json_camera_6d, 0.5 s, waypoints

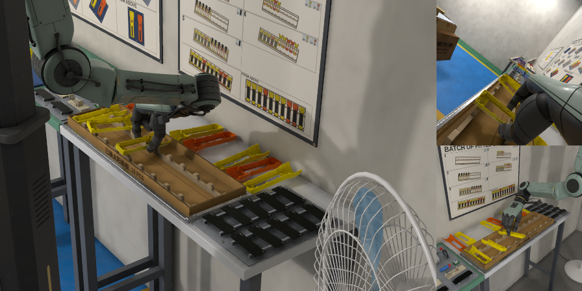R -185 -14 1825, -26 76 60, -66 -59 47, 15, tips 20 31 148, 20 80 150, 8 51 86, -13 49 76. Base. Camera 870, 2 -89 -46
{"arm": {"position": [-0.185, -0.014, 1.825], "rotation": [-0.708, 0.273, -0.651, -0.658, -0.589, 0.468], "gripper": 0.015, "thumb": [0.020, 0.031, 0.148], "index": [0.020, 0.080, 0.150], "middle": [0.008, 0.051, 0.086], "ring": [-0.013, 0.049, 0.076]}, "base": [0.000, 0.000, 0.000]}

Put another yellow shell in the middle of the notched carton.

{"arm": {"position": [-0.185, -0.035, 1.818], "rotation": [-0.790, 0.340, -0.510, -0.611, -0.382, 0.693], "gripper": 0.000, "thumb": [0.021, 0.044, 0.145], "index": [0.022, 0.067, 0.147], "middle": [0.008, 0.052, 0.078], "ring": [-0.013, 0.050, 0.069]}, "base": [0.000, 0.000, 0.000]}
